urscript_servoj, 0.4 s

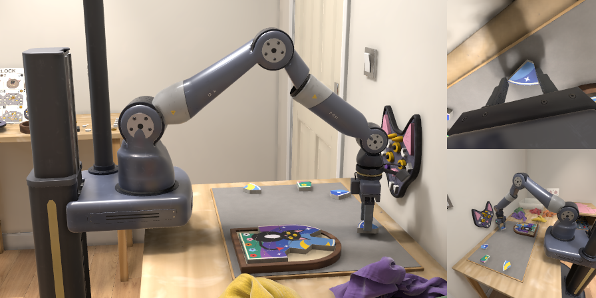R joints 8 66 61 0 53 7, 627 -79 41, 0 0 -100, -26 -97 0, 60. Torso joints 537. Base. Camera 89 -1400 611, 12 96 -26, 99 -13 -1
servoj([0.1406, 1.1466, 1.0636, 0.0036, 0.9330, 0.1172])
rq_move(116)
set_torso([0.537])
set_base([0.000, 0.000, 0.0000])

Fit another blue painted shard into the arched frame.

servoj([0.1784, 1.0157, 1.1976, 0.0038, 0.9295, 0.5990])
rq_move(124)
set_base([0.000, 0.000, 0.0001])
